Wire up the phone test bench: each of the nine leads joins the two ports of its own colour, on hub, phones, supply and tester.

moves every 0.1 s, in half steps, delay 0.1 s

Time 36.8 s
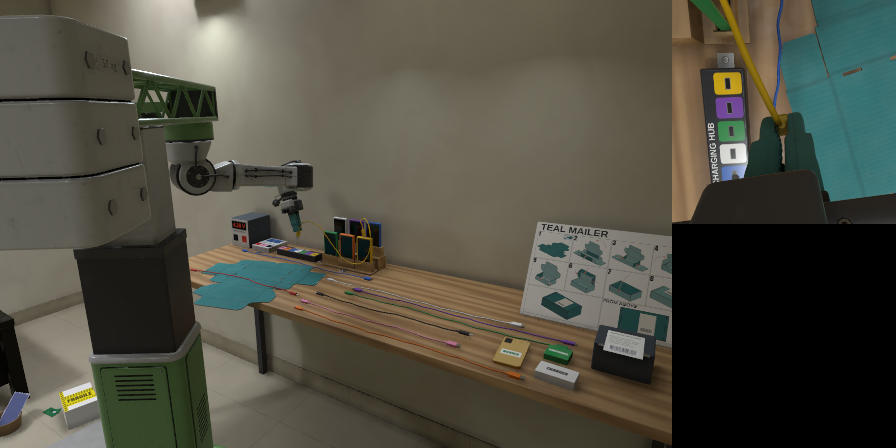C514 R462621696524594475452489413008e469554628

R551556530498512473500e453532547
R530570521499508477500e455542537
R516566512499506485500e463538527
R507550508500504490500
R501528504
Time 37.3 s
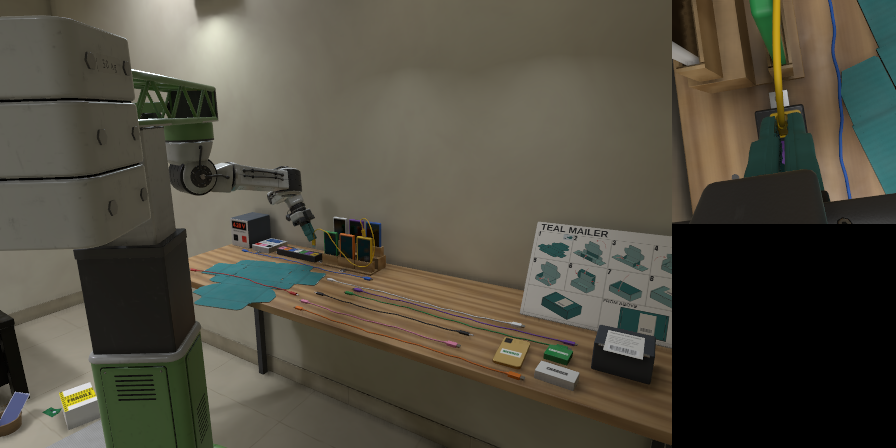C514 R475635703541586469442499419008e457561639

hold
hold
hold
hold
hold
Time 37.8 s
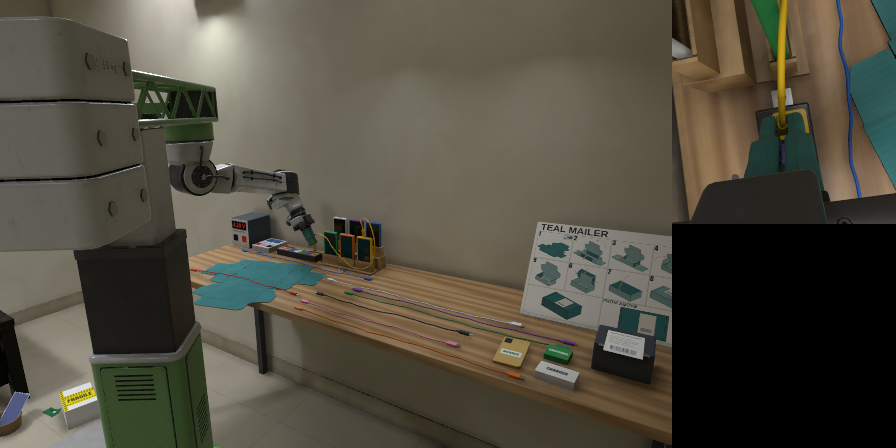C514 R475638704543585469441500419008e456563640

R498500500
hold
R498498500
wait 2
R500508498
R498518498
R498522498
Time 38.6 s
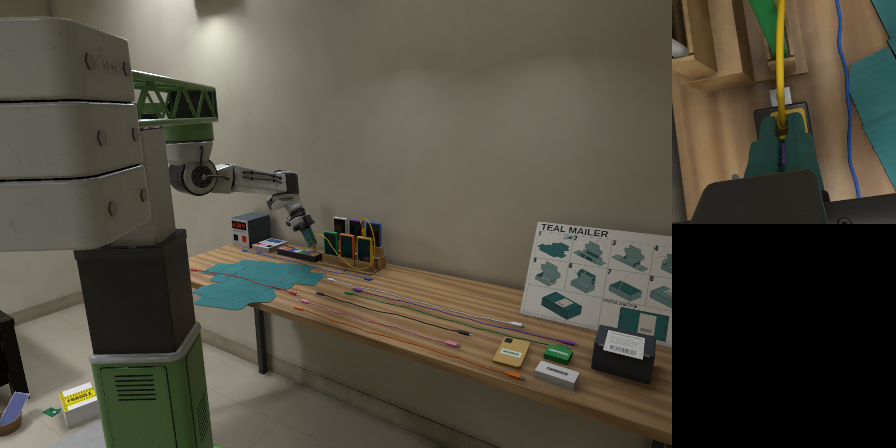C514 R475640703543585469441500419008e455563640

R500516498
R500516498
R498518498
R499520496
R497524495
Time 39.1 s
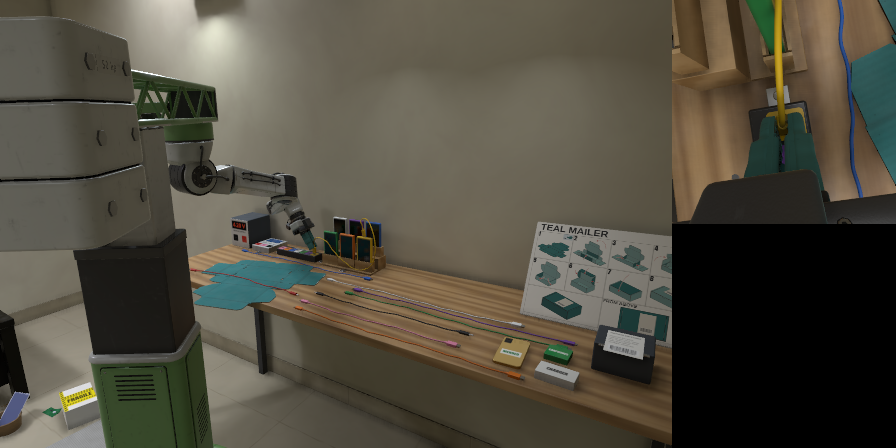C514 R475643703544584469441501419008e454566640

hold
hold
hold
R498508498
R498502498499500504510
R500500500500500502508
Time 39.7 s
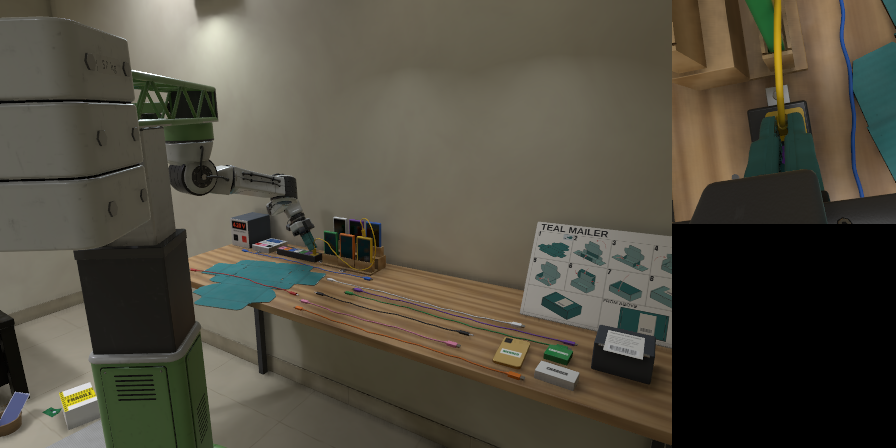C514 R475644703544584469441501419008e454567640

hold
hold
hold
hold
hold
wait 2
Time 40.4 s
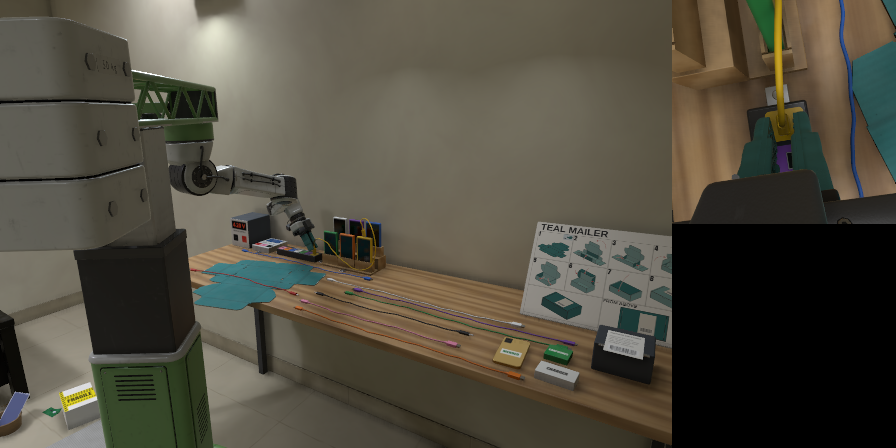C514 R475644703543585469441500419016e454567640

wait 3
R490478508500500502500
R476454517502500502500e501468506
R463430527507500508500e507456508
R457418529511500515500e514454503
R451410526514500519500e524450491
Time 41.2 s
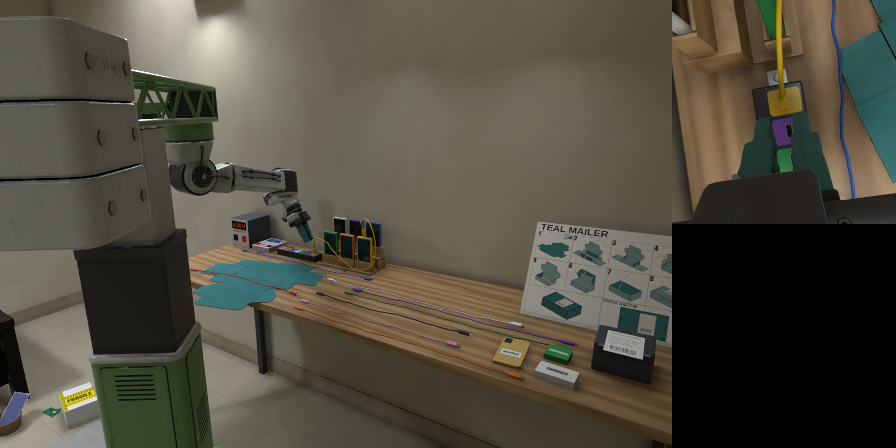C514 R469633707540587472441500419016e454561641

R450414514516500522500
R463436473517502526500
R476462431519502527500
R492488404519502525500e592512379
R498506395516500522500e579520372
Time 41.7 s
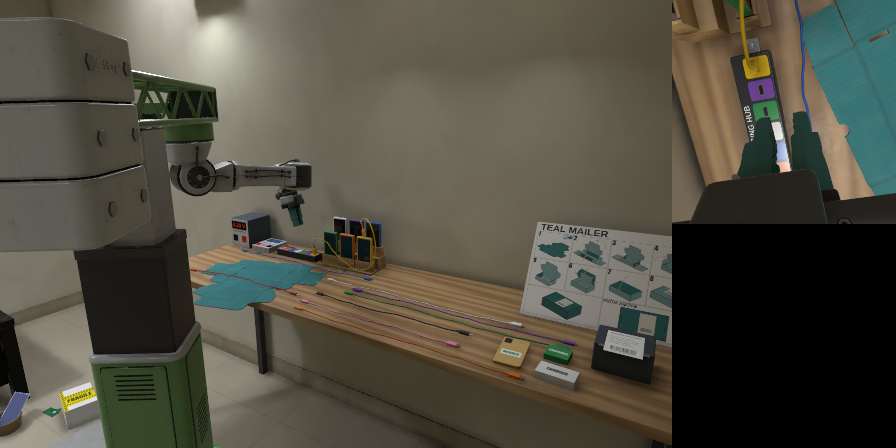C514 R460617701520597486441501419016e468553630

R502514390514500521500e566526369
R502516390514500521500
R504514390514500521500
R505514393512500521500e527538360
R511514394514502521500e515532356
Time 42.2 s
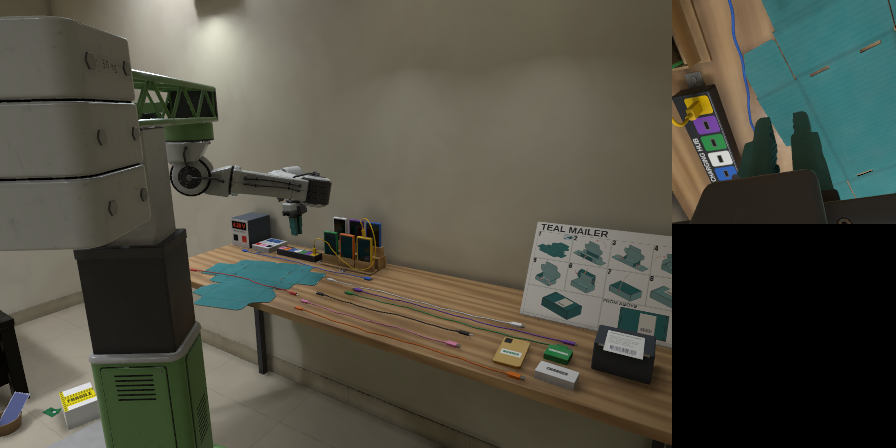C514 R460620673501600500441501419016e485561595

R519514396514502521504
R529514398514500521500
R540512402514500521500
R551512409516500522500
R557512416516500520500e463518387
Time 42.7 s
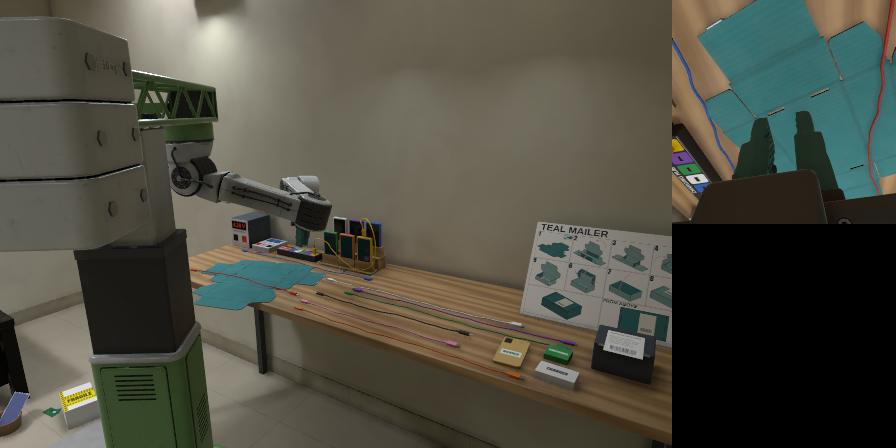C514 R468623646482597514440500420020e484570556

R568510423514500519500
R575510428514500519500
R580510434514500519500
R582510436514500519500
R584510436512500519500
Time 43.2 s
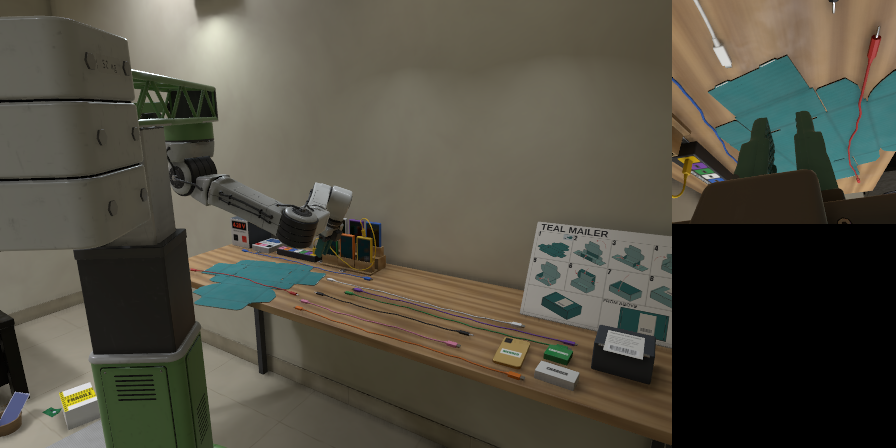C514 R487626627465590527440501420020e475574533

R586508437512500519500
R585508439514500519500
R583512440514500519500e509496516
R576526443514500519500e517500532
R568542451516500520500e518508547
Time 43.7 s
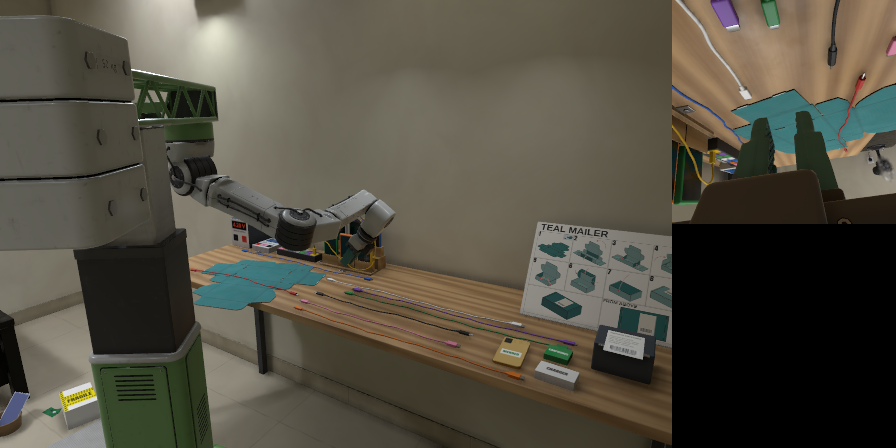C514 R510629611449577538440500420020e474576532

R534568475514500519500
R505580495511500515500
R488572508506500510500
R488550510503500505500
R492524507
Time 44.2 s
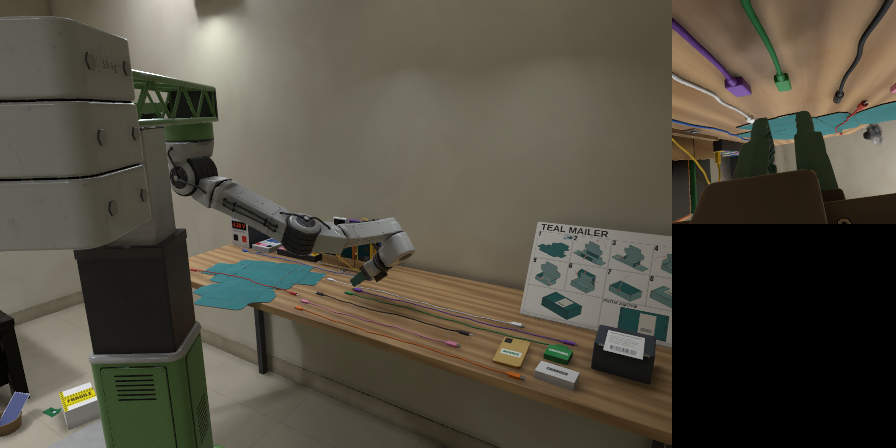C514 R515645607439565546440500420020e476582544

R498508502500500500500
hold
hold
R486514507500498500500
R477528511
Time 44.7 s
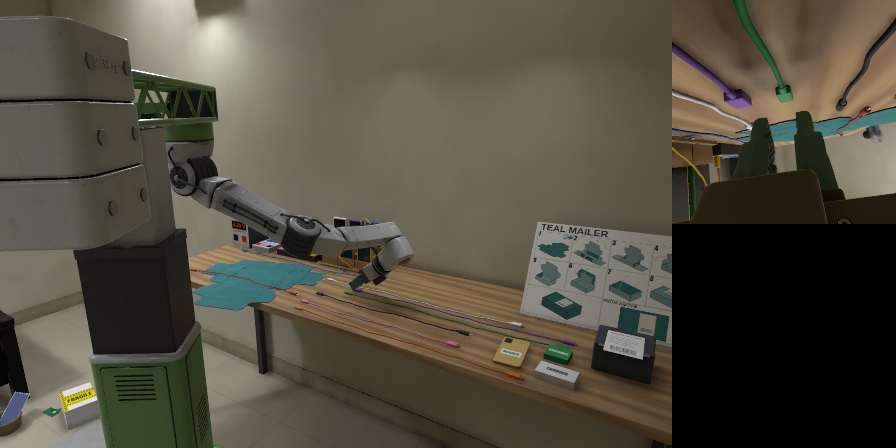C514 R514648608439564546440500420020e476584546

R477532509500498500500
R489528504
R495518503
hold
hold
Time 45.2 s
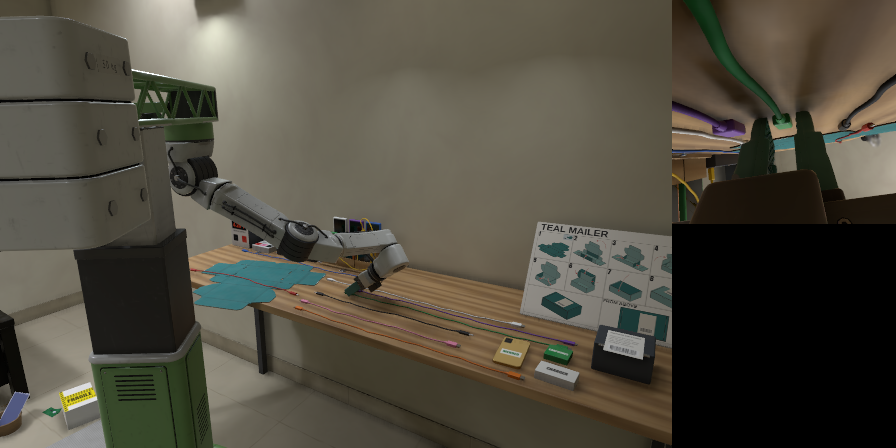C514 R510654609438564545441500419020e474588547

R500500500500500500480
hold
hold
hold
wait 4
R495476503501498496500e500488480
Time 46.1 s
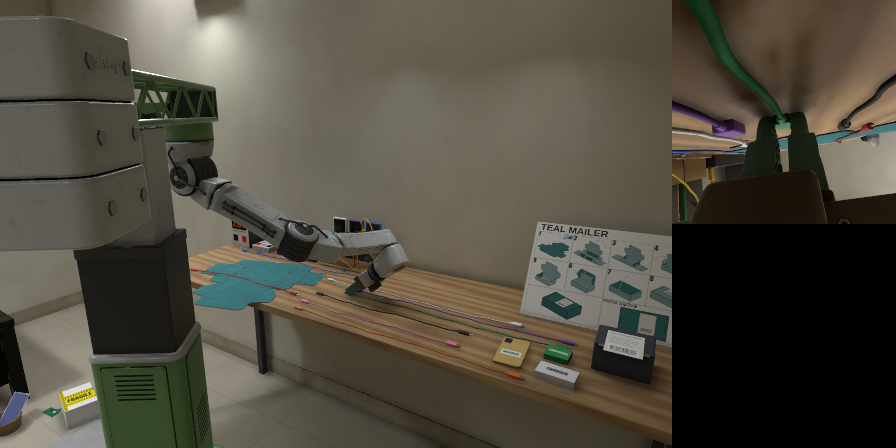C514 R510654609438564545441500419012e474588547

R492450507502494492500
R488434510502488482500
R478434516504482474500
R473436519504478470500
R473438519504476470500e498474465
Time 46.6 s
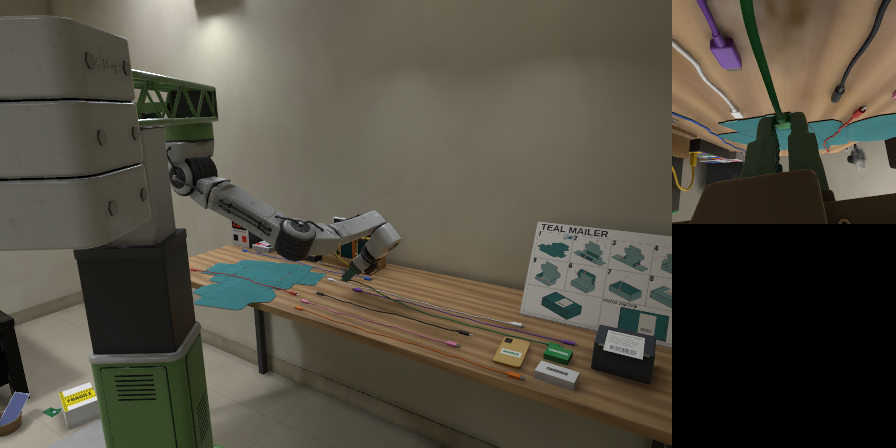C514 R507641612444573540451510414012e473584538

R474440523506476471500e500472471
R474440525507478469500
R473446531505478468500
R472448535505478468500
R473452539505476468500
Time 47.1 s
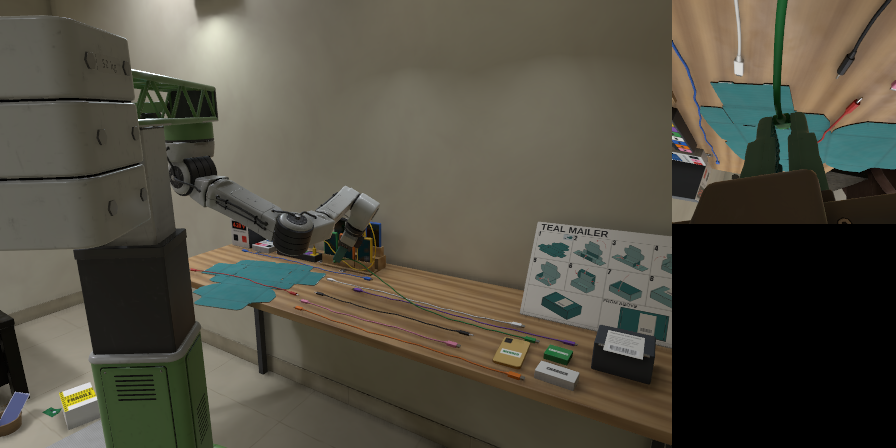C514 R500625619459585534475525406012e472578530

R472456543505476468500
R469460546504478470500
R468462550504478470500
R470464553505478468500e520478523
R469466557505478468500e521478527
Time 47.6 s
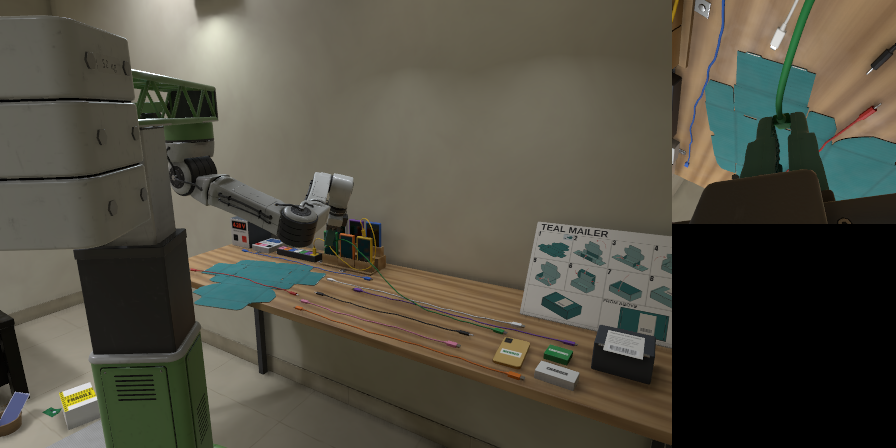C514 R492614631479593531504532405012e475573532

R469466557507478469500e520480529
R469466557507476469500
R471468557505476468500
R475470558505478468500
R480474561505478468500
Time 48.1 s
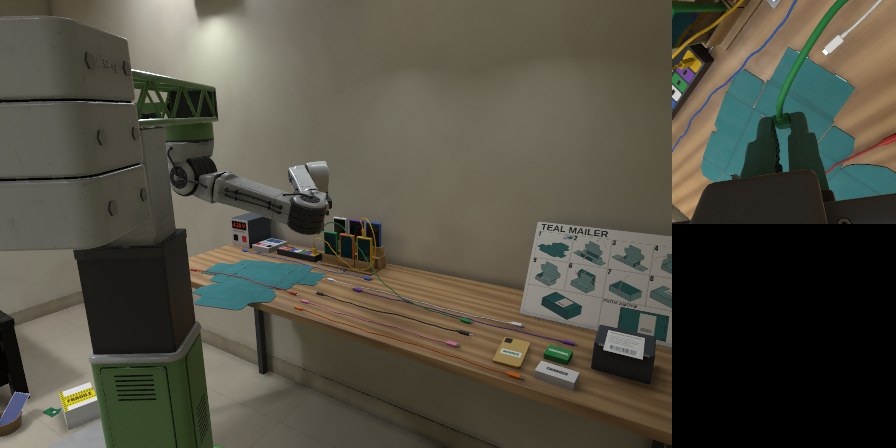C514 R484606646499594533533531411012e481568541

R488476563505478468500
R500482566505478468500e519480553
R508488565505478468500e515484552
R518494569505476468500e511490552
R523500571505478468500e509492551
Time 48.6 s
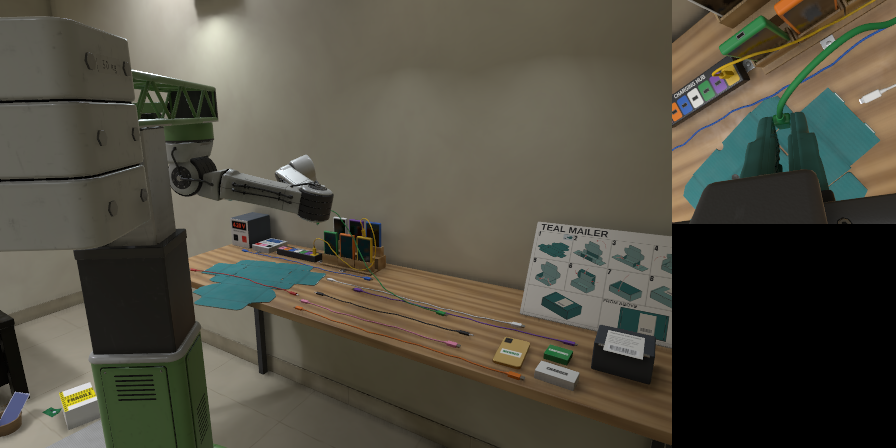C514 R483601664519590539558522422012e486563556

R527504572507478469500
R530510568507478469500
R531526564504478470500
R530540558504480472500
R525544542505486479500e493526521
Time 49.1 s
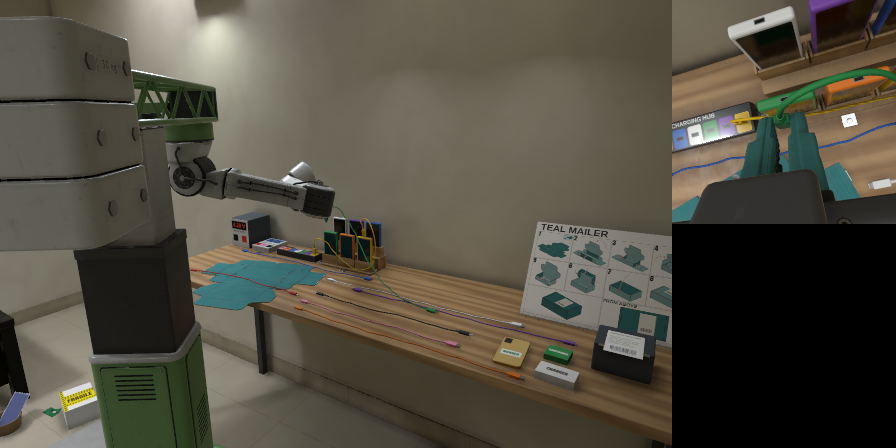C514 R490605682534581548577506436012e487564569

R519540525503492486500e494522509
R508524510501496494500e497510503
R502510502e498506500
hold
hold
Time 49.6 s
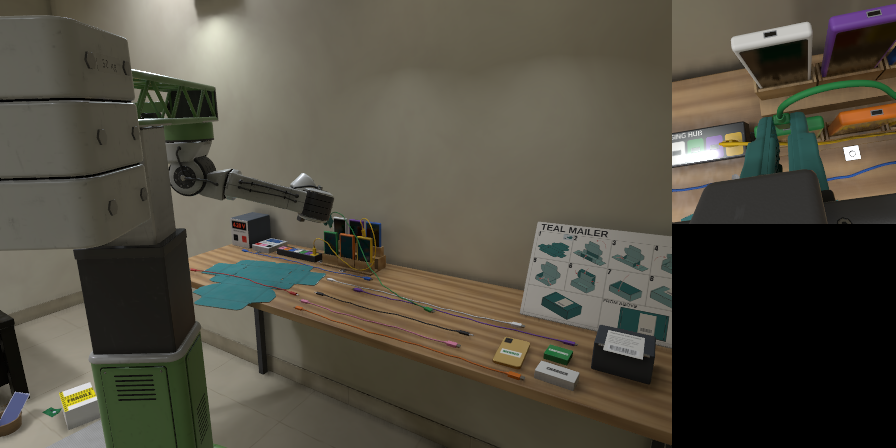C514 R493612687538577552581500441012e486568572

hold
R500508498
R502518498
R502522500
R500520500
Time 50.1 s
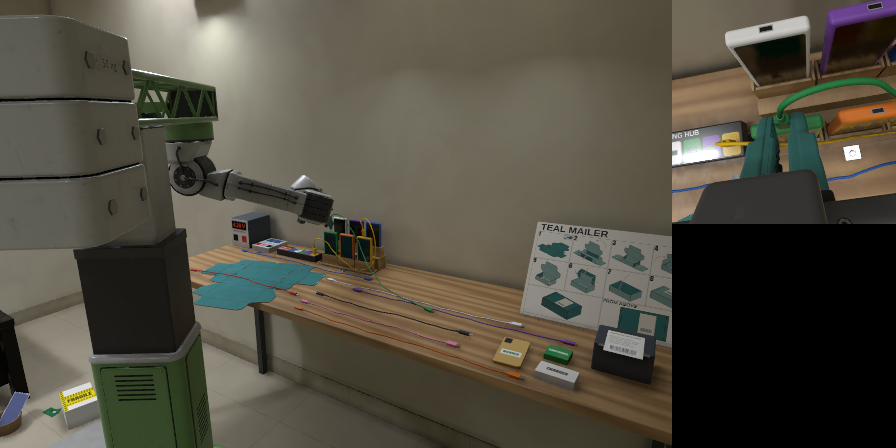C514 R494614687538577552581500441012e486569572

R498518500
R498520498
R498524498
R498524498
hold
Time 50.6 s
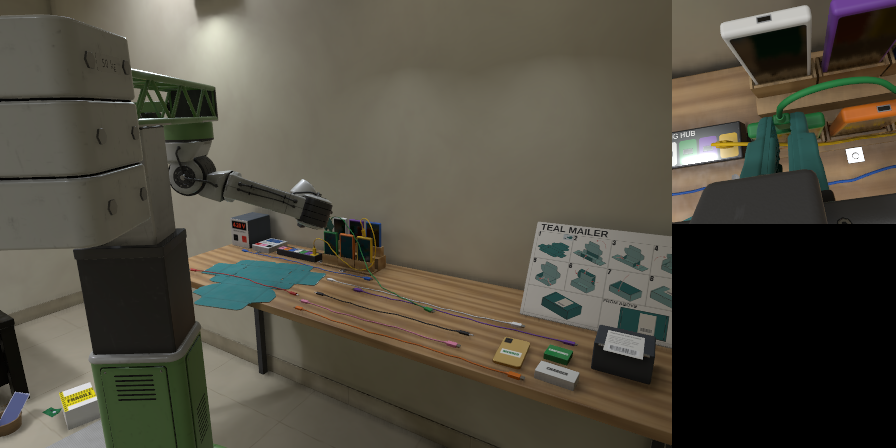C514 R494617687539575553581500441012e484573572

hold
R500512498
R500504498495500503510e507482506
R500502500495500503508e505486505
Re503492507
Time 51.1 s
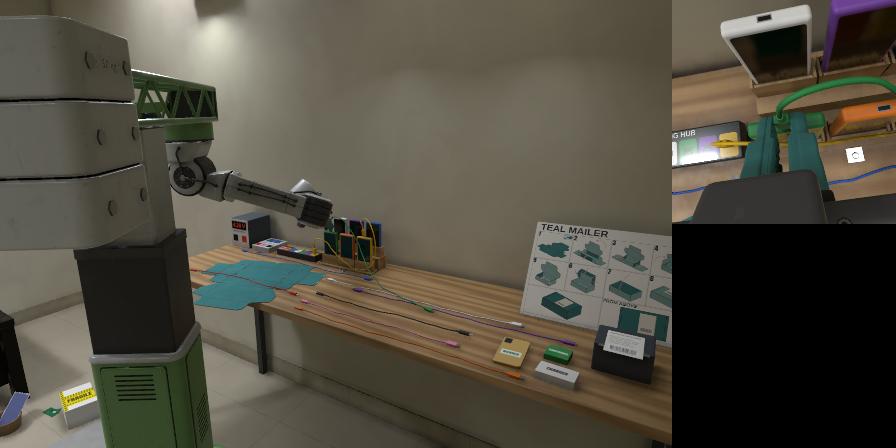C514 R493617687538576553581500441012e485572571

hold
R500502498
hold
hold
R500498500
hold
